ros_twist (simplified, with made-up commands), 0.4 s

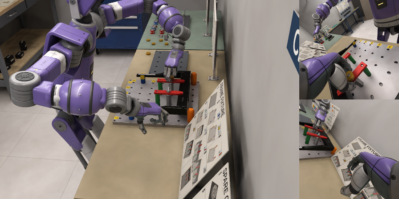R 392 -380 163, 14 10 -98, 80 57 17, 62, tips 15 8 124, 23 85 125, 6 85 126, -10 41 66. L 415 94 103, 0 1 -100, 31 95 1, 35, tips 15 -22 124, 24 -72 126, 6 -72 125, -10 -40 66. Base. Camera 557 -1335 924, -15 82 -55, 99 14 -6

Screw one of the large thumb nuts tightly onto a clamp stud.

right_twist: {linear: {x: 0.000, y: 0.000, z: 0.000}, angular: {x: 0.00, y: 0.00, z: 0.00}}
right_gripper: {position: 0.062}
right_thumb: {thumb_x: 0.000, thumb_y: 0.000, thumb_z: 0.000}
right_index: {index_x: 0.000, index_y: 0.000, index_z: 0.000}
right_middle: {middle_x: 0.000, middle_y: 0.000, middle_z: 0.000}
right_ring: {ring_x: 0.000, ring_y: 0.000, ring_z: 0.000}
left_twist: {linear: {x: -0.001, y: 0.000, z: 0.001}, angular: {x: 0.01, y: -0.01, z: 1.34}}
left_gripper: {position: 0.035}
left_thumb: {thumb_x: 0.000, thumb_y: 0.000, thumb_z: 0.000}
left_index: {index_x: 0.000, index_y: 0.000, index_z: 0.000}
left_middle: {middle_x: 0.000, middle_y: 0.000, middle_z: 0.000}
left_ring: {ring_x: 0.000, ring_y: 0.000, ring_z: 0.000}
cmd_vel: {linear: {x: 0.000, y: 0.000}, angular: {z: 0.000}}
